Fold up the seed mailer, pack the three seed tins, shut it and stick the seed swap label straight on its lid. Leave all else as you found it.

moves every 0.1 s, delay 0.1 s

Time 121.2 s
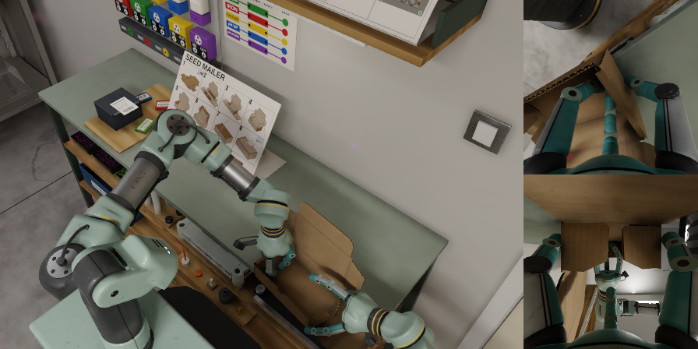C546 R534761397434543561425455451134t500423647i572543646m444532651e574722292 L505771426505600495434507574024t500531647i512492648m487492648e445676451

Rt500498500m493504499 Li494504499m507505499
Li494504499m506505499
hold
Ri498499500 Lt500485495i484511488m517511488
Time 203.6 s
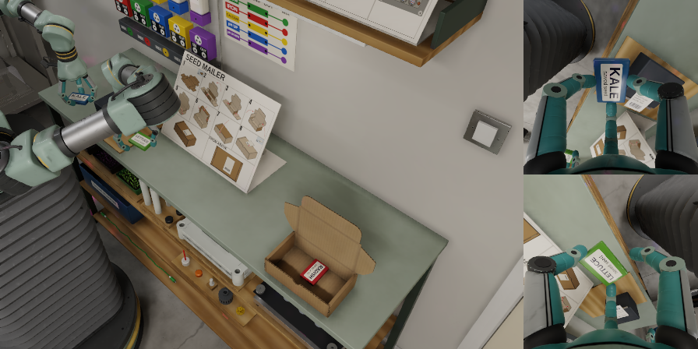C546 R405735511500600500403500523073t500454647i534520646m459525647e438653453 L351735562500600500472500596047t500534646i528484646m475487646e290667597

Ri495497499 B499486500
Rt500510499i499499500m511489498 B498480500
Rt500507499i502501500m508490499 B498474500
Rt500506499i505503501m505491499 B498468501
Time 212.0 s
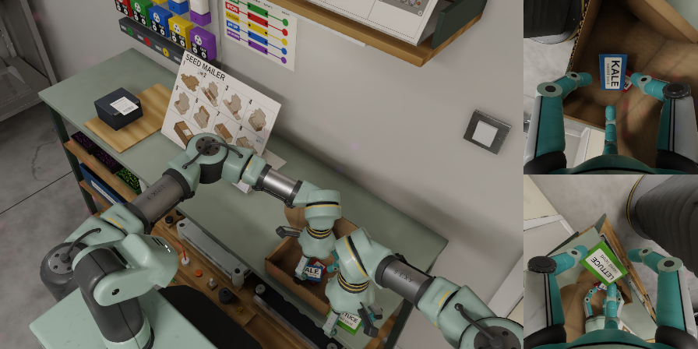C546 R539735370500600500402500522072t500454647i533519646m459525646e572653313 L529757419501600500470500595064t500541646i534481646m465480646e463682441

R484508554t500510499i496498499m510490498 L449472502
R480509563t500511499i493496499m513489498 L441474504
R480510565i494497499 L439475505
R480509565t500509499i497499500m511488498 L439475504
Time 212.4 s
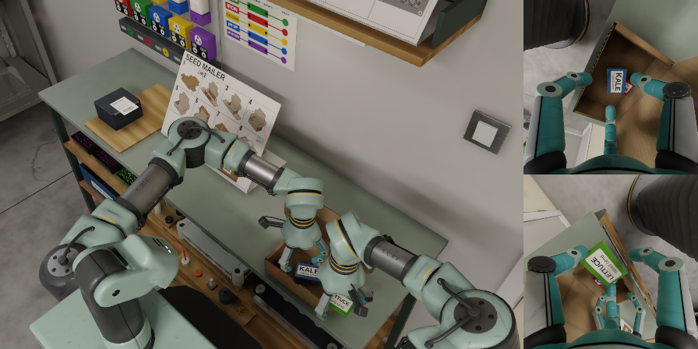C546 R536737383500600499402500522070t500455647i531518645m459525647e569655326 L517749419501600500470500595064t500541646i534481646m465480646e453677447

R481510564t500507499i502501500m506489499 L440474503500500501500
R482511563t500505499i505503501m504491499 L440474502
R488520558t500504500i506503501m503493500 L441474502
R495531551i505503501 L442476502
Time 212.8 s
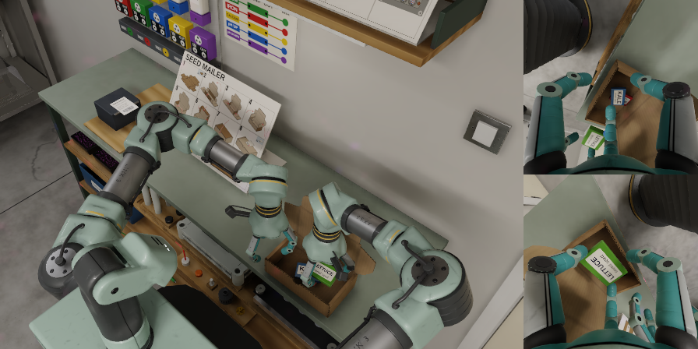C546 R529741407500600499402500522070t500454647i531518646m459525647e557661349 L496740421501600500470500595064t500541646i534481646m465480646e432671454

R504544539t500507499i500500499m507491499 L456481502
R510554527502499499500t500511498i494497498m512489497 L474488500
R511550515 L490495499
R509540506m512488497
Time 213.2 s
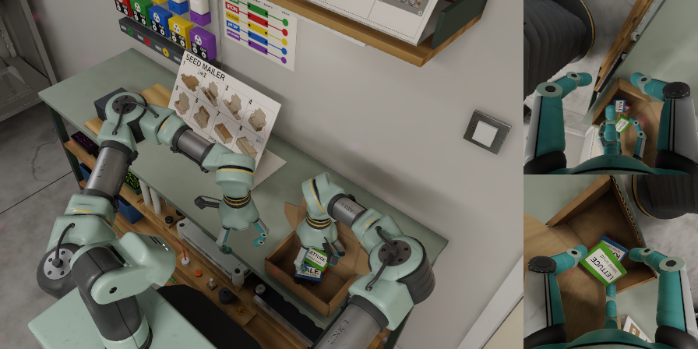C546 R529753419500600499402500522071t500454647i532519645m459525647e553670357 L482735422501600500470500595064t500541646i534481646m465480646e421668456

R505529502501500500500t500509499i500500501m509488498
R502523500t500507499i503502501m506490499
R500516499t500505499i505503501m504492499
R500509499t500504500i504502501m503494500
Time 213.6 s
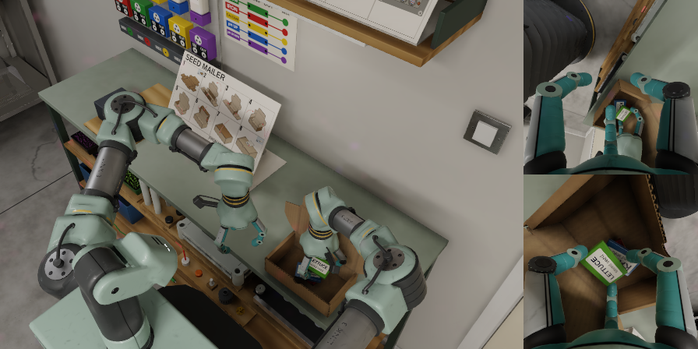C546 R531765421500600500402500522068t500454647i529517645m460525647e552679360 L482735422500600500470500595064t500541646i534481646m465480646e421668456

Rt500502500i501500500m502497500
Rt500501500i497498499m500501500
Rt500499500i498499499m499501500
Rt500497500i501501500m498501500
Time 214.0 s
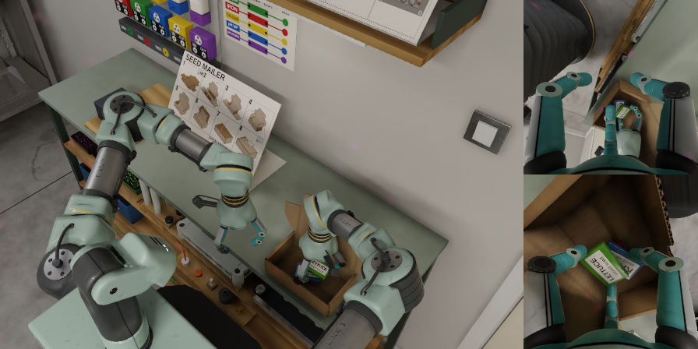C546 R531767421500600500402500521072t500453647i531518645m459526647e552681360 L482735422500600500470500595064t500541646i534481646m465480646e421668456

Rt500496500i503502500m497501500
Rt500492500i514508501m492503500
Rt500495500i514508501m494502500
Ri511506501m498500500
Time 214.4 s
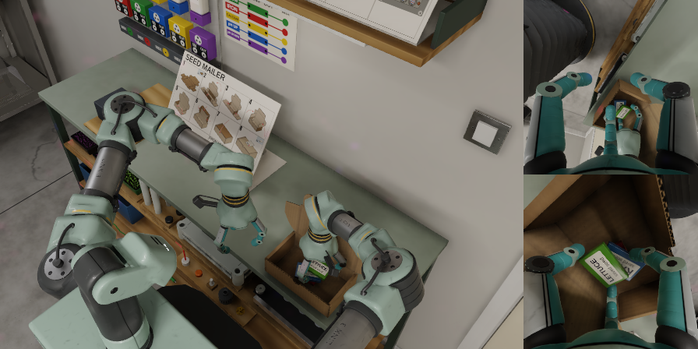C546 R531767422500600500402500522085t500447647i539523646m454528647e552681360 L482735422500600500470500595064t500541646i534481646m465480646e421668456

hold
R500498499
R500493499
R500486499m500499500
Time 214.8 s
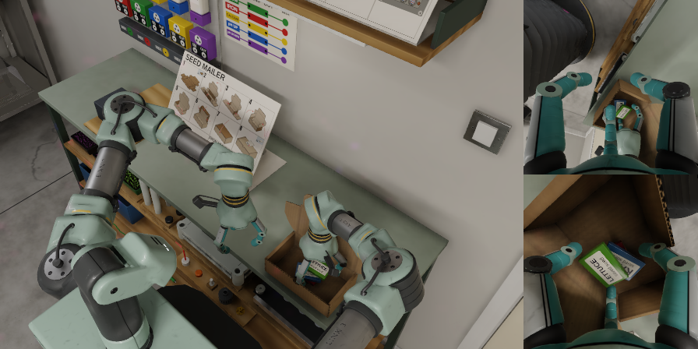C546 R531767422500600500402500522092t500446647i546527646m453528647e552681360 L482735422500600500470500595064t500541646i534481646m465480646e421668456

R498478497
R497472495
R496469494
R496468494
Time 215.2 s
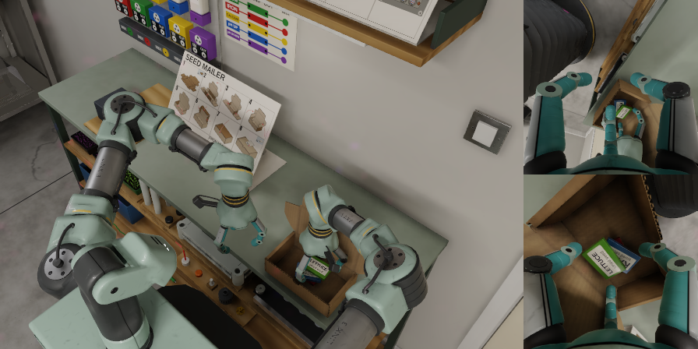C546 R531761421500600500402500521092t500446647i546527646m453527647e553677359 L482735422500600500470500595064t500541646i534481646m465480646e421668456

R497475495
hold
R499493498
hold
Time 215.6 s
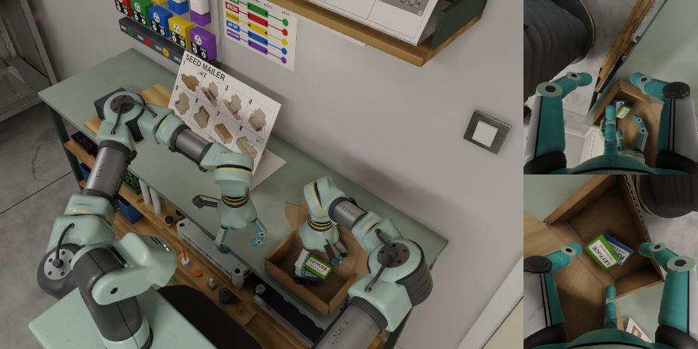C546 R530754420500600500402500521092t500446647i546527646m453527647e553671357 L482735422500600500470500595064t500541646i534481646m465480646e421668456

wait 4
R500499498
hold
hold
R490501492505500501500t500506500i494496500m506497500 L502497506494504500500i499500500m501500500
R479503487511500502500t500512500i489494500m510494500 L504495513487508499500t500494500i492504499m508505499
R469505482516501503500t500512500i489494500m510494500e518502481 L506494519481511498500t500498500i499500500m501501500
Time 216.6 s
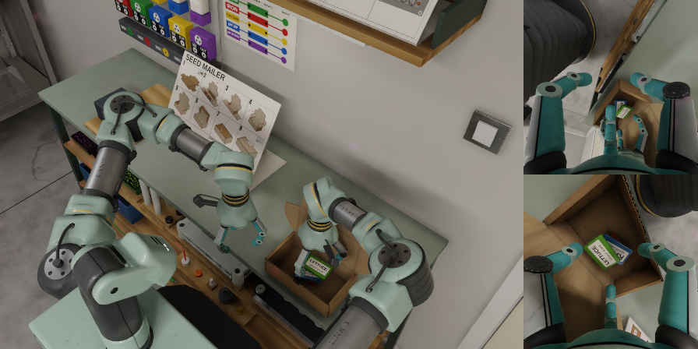C546 R529754419500600502402499522085t500449647i543525646m456526647e553671357 L482735423500600497472503596063t500540646i534481646m466480646e421668456

R465505482517501504500t500512500i490494500m510494500 L507493521479512496500t500493499i492505498m508505498
R464505482518501505500t500512500i490494500m510494500 L507494522478511494500t500501501i503498501m497498501
R465506483517500505500t500511500i491495500m511494500 L507494522478511493500t500502501i503498501m497498501
R473511488t500508498i490494497m510494497 L508494522479510491500
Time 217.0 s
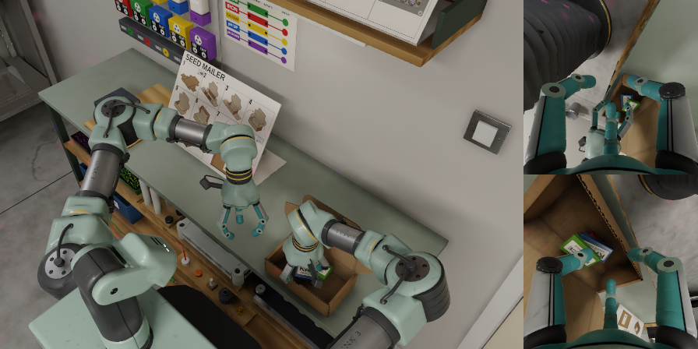C546 R516756414495597523403490521051t500467647i529517647m470517647e560673350 L485733430503596471486529595057t500537647i531482646m469482646e413674457

R483517495507500502500t500503500i498499500m502499500 L508494522480509490500t500501500
R491523501t500507498i493496498m508496498 L508495522480508488500
R495524504t500514496i484491494m517490494 L508495522480508487500
R497518503t500503501i498499501m503498501 L509496521481507485500
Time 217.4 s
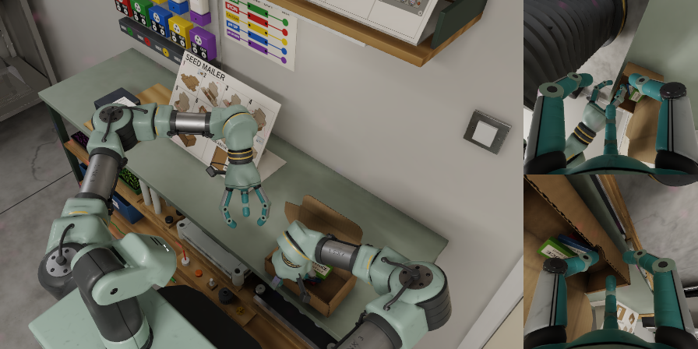C546 R512761414494596529403487521037t500474645i522513645m477514645e561677350 L487731436509587452498548588060t500538647i533481647m467481647e412678458

Rt500500502i501500503m500500502 L510496520481505484500
Rt500499503i503501504m498501504 L511498519482504483500
R500499498t500503500i498499501m502499501 L512499518483503482500
Rt500505500i496498500m504498500 L513500517484501481500
